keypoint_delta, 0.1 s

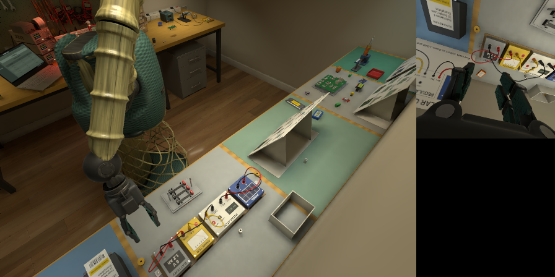R -214 631 243, 27 91 -31, 75 0 66, 56. Base. Camera 893, -3 73 68, 100 3 0

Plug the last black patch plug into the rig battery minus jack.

done
